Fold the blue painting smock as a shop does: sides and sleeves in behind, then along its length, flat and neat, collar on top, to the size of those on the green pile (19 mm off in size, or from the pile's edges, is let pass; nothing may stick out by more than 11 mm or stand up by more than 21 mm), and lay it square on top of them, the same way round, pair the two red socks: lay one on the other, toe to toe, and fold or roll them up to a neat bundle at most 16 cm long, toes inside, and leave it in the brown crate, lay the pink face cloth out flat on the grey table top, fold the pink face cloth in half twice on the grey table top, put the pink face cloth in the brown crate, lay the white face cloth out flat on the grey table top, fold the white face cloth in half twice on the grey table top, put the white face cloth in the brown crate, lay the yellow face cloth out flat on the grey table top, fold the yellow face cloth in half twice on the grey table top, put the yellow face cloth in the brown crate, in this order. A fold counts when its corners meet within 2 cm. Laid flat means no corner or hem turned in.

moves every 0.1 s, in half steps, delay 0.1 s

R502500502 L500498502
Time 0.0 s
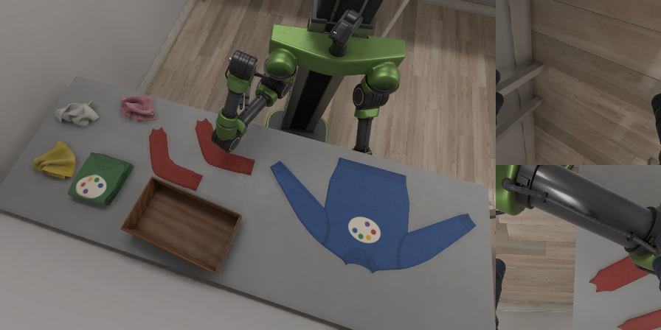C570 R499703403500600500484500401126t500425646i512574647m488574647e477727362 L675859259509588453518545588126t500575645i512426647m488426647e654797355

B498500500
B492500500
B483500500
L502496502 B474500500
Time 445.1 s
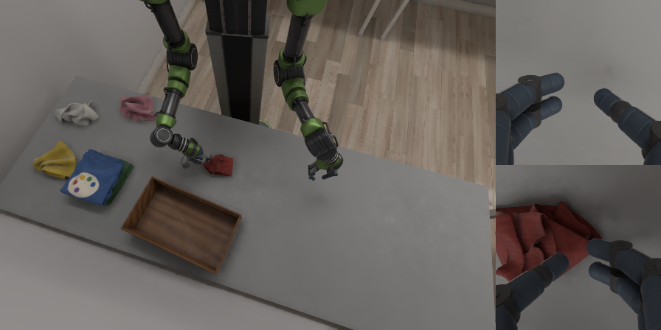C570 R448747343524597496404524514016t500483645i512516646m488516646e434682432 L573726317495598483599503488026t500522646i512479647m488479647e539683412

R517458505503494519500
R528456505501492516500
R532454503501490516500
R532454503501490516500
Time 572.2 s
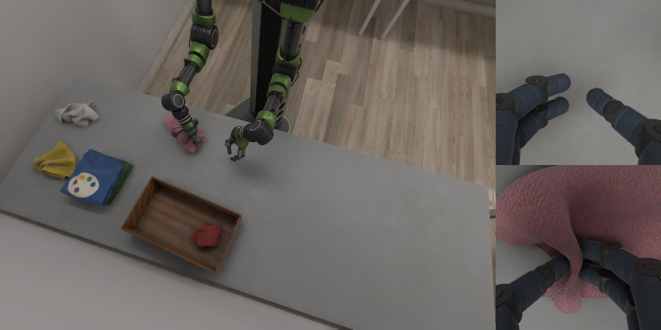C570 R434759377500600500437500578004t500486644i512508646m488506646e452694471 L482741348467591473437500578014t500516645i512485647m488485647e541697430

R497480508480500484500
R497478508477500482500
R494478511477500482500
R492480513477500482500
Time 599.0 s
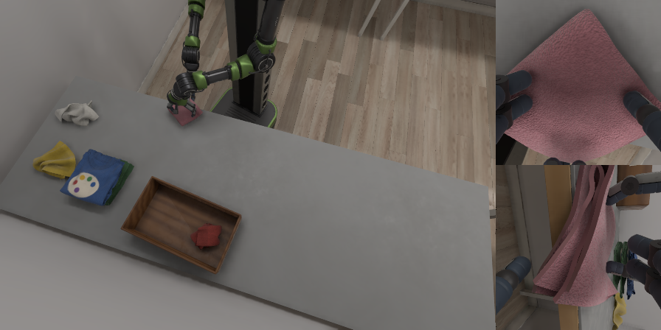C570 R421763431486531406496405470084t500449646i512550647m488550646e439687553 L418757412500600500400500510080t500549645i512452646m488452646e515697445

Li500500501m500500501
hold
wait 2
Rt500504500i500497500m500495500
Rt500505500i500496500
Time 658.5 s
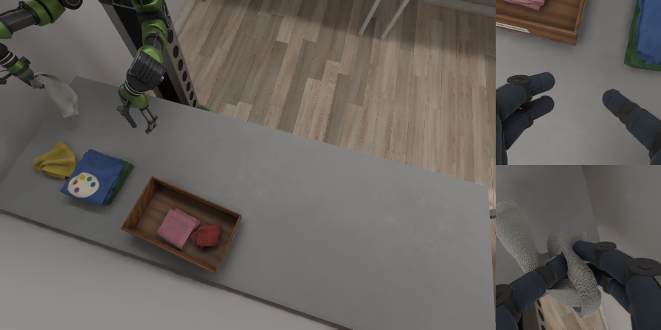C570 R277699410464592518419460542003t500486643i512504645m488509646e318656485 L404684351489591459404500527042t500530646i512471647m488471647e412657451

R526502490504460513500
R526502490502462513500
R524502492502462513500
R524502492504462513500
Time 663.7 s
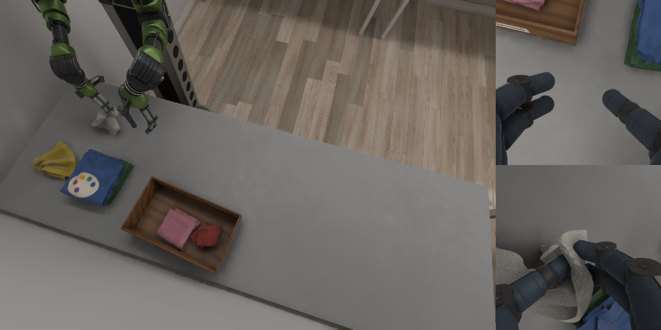C570 R342730398538588471572452450001t500488643i512504646m488507645e303657483 L404684351489591459404500527042t500530646i512471647m488471647e412657451

R541522499508472510500
R545522498505476507500
R547522498503480507500
R547522496503480507500
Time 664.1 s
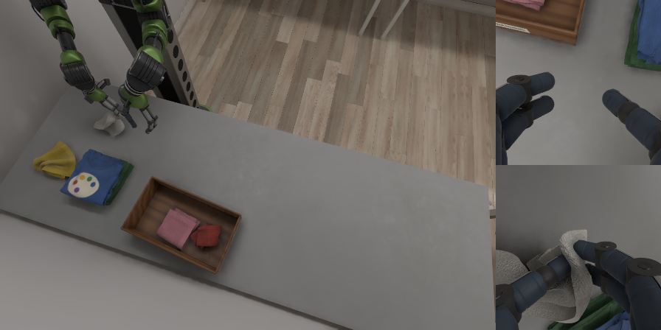C570 R349734398538591481581458460001t500487643i512504646m488507645e304658477 L404684351489591459404500527042t500530646i512471647m488471647e412657451

R547522496503480507500
R543520497503482507500
R531512499501488504500
R514506500502494502500
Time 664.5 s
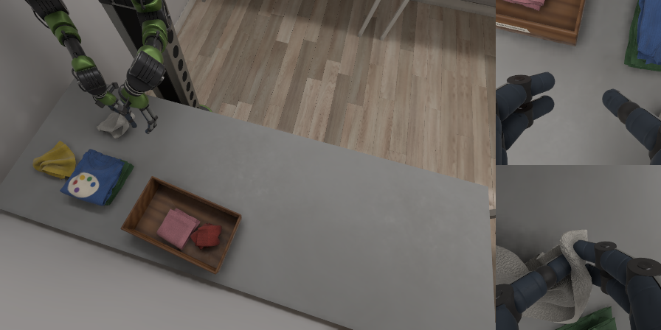C570 R358739397535593488588463470001t500487643i512504646m488507645e308658468 L404684351489591459404500527042t500530646i512471647m488471647e412657451

hold
R500498502
R500498502
hold
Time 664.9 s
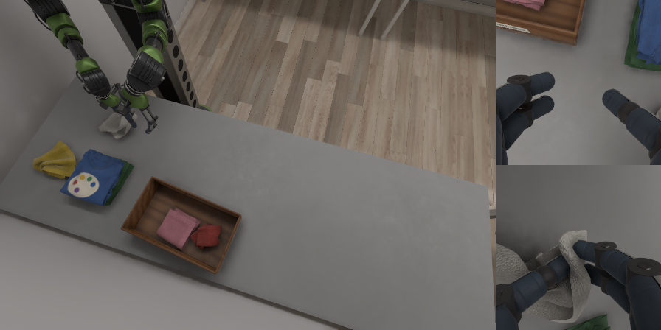C570 R359739397535593489588463471001t500487643i512504646m488507645e309658467 L404684351489591459404500527042t500530646i512471647m488471647e412657451

hold
B500502500
B500509500
B500518500
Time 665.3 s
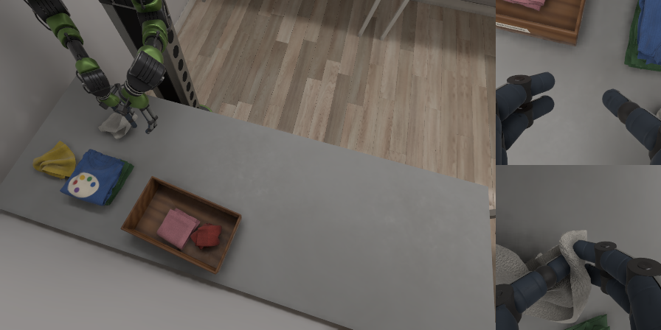C570 R359739397535593489588463471001t500487643i512504646m488507645e309659467 L404684351489591459404500527042t500530646i512471647m488471647e413657451

B500527499
B500535499
B500542500
B500548500
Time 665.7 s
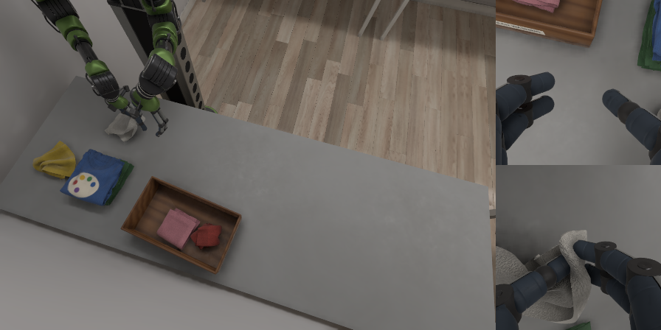C570 R371739393535593489588463470001t500487643i512504646m488507645e319659464 L416684348489591459404501527042t500530646i512471646m488471647e423657447

B500553499
B500558499
B500561499
B500562499
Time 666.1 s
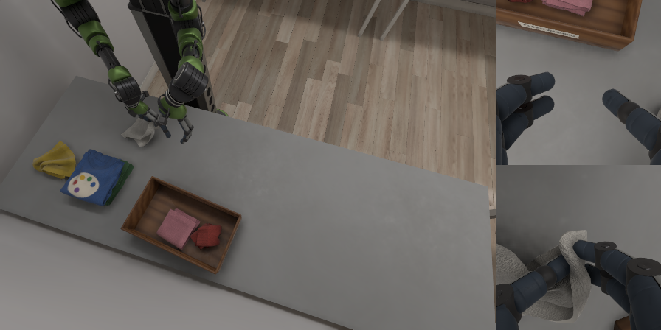C570 R394739386535593488588463470001t500487643i512504646m488507645e341659458 L439684341489591459404500528042t500530646i512471647m488471647e445657441

B500563499
B500563500
B500561500
B500557499
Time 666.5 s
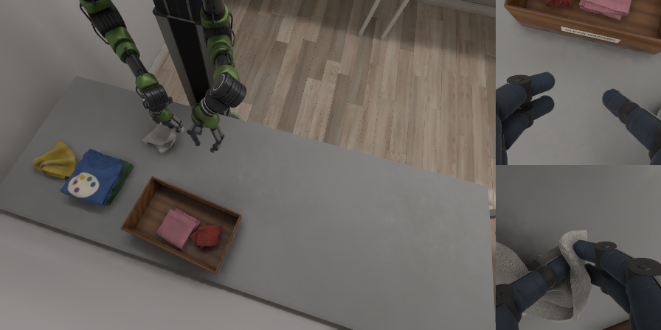C570 R421739378535593489588463470001t500487643i512504646m488507645e368658450 L466684332488591460404500528042t500530646i512471646m488471647e472657433

B500553499
B500548499
B500542499
B500535500
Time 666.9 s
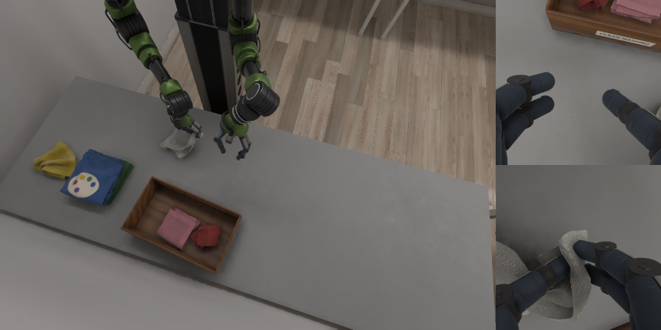C570 R445739371535593488588463470001t500487643i512504646m488507645e395658442 L490685325488591460404500528042t500530646i512471647m488471647e498657425

B500528500
B500520500
B500511500
hold
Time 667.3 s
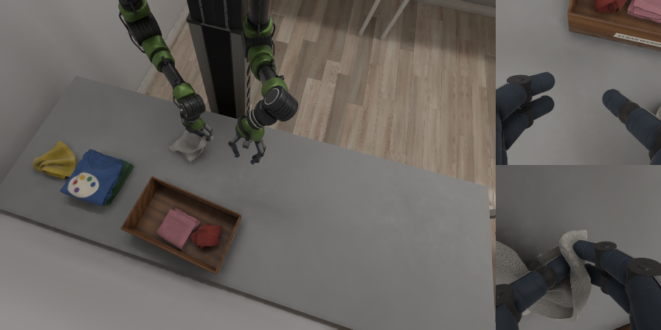C570 R454739368535593488588463470001t500487643i512504646m488507645e403658440 L499685322488591460404500528042t500530646i512471646m488471647e506657422

hold
hold
hold
hold
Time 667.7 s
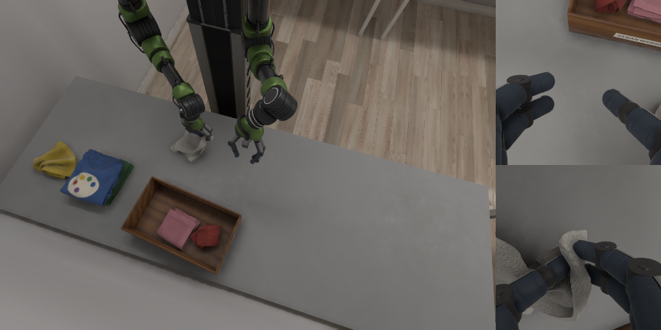C570 R453739369535593488588463470001t500487643i512504646m488507645e403658440 L497684323489591459404500528042t500530646i512471646m488471647e507657422

hold
hold
hold
hold
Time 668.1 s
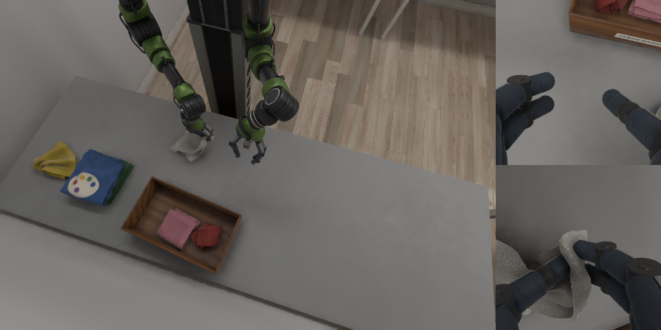C570 R454739369535593488588463470001t500487643i512504646m488507645e404659439 L498684322488591460404500528042t500530646i512471647m488471647e507657422

hold
R500498502 L500504502
Re497514504 L500512502e500514500
Re497526506 L502524502e500526500
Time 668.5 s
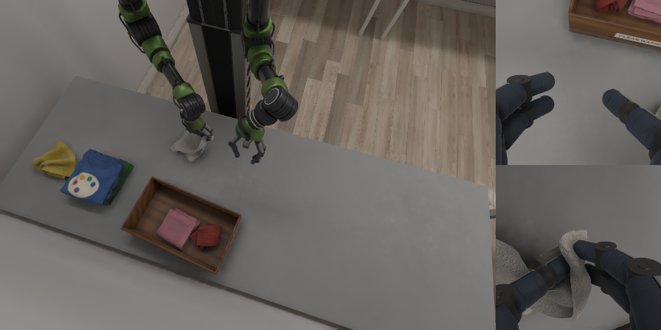C570 R453739369535593488588463470001t500487643i512504646m488507645e403659440 L498685322488591459404500528042t500530646i512471646m488471647e507658422

R500498502e495536507 L500532502e500538500
Re495540507 L500536502e500540500
Re495540507 L500536502e500540500
R500500502e497536506 L499534504e500536500
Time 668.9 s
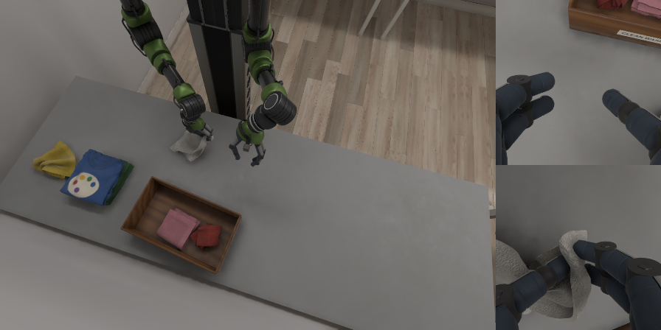C570 R453739369535593488588463470001t500487643i512504646m488507645e403664441 L498691322488591460404500528042t500530646i512471646m488471647e507663422

Re497528504 L500526502e500528500
L500518502e500518500
hold
hold
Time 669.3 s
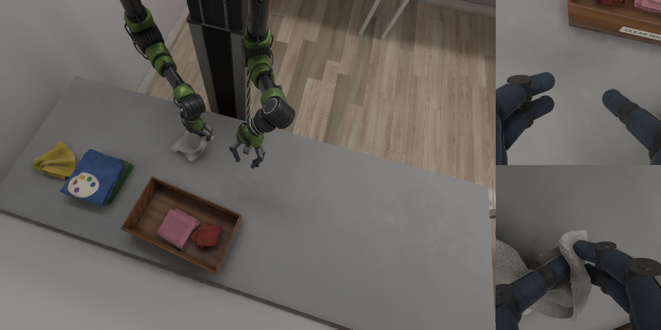C570 R453739369535593488588463470001t500487643i512504646m488507645e402669441 L498696322488591460404500528042t500530646i512471647m488471647e507668422

hold
R514510498501500504500 L517516495500496502500
R529522495503498507500 L533532487501492504500
R540530491503498509500 L544544481501490504500
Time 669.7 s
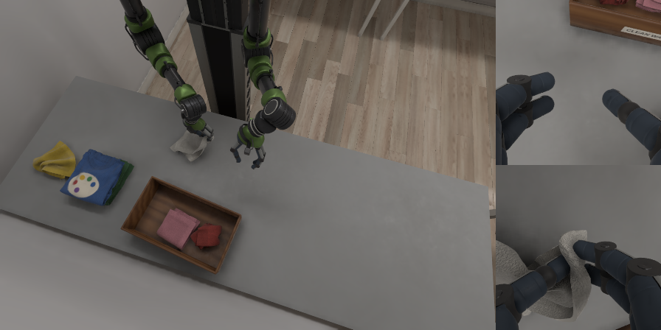C570 R455740368534593489588464470001t500487643i512504646m488507645e403670441 L500697322488591459404500527042t500530646i512471646m488471647e507668422

R542530489502498511500 L546548478501490504500
R542530489502500511500 L548548478501490504500
R542530491502500511500 L546546480501490504500
R540528493504500511500 L542540483500492502500
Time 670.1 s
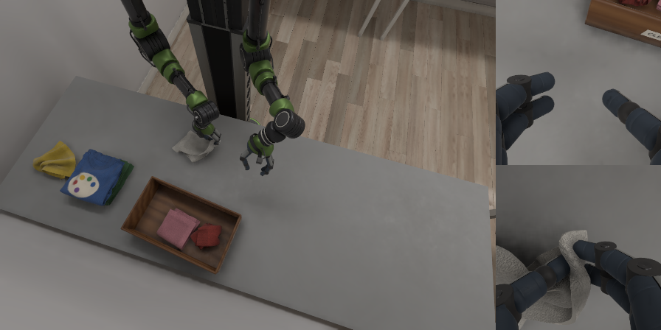C570 R462746366528595490591470470001t500487643i512504646m488507645e409669433 L508706318488591460402496521042t500530646i512471646m488471647e506669418

R540526493504498511500 L535536486500492502500
R540526493504498511500 L531532487500492502500
R538526492503500509500 L531530487502492502500
R538526492503500509500 L531530487502494502500
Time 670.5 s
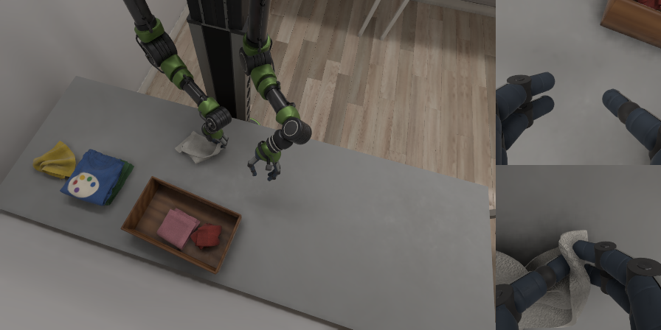C570 R470752364521598493593478469001t500487643i512504646m488507644e419667423 L515713314488591459401494516042t500530646i512471646m488471647e507669414

R536524492502500511500 L528530489500494502500
R531520495502500511500 L519520493500496502500
R523514496503500509500
R517510497503500507500
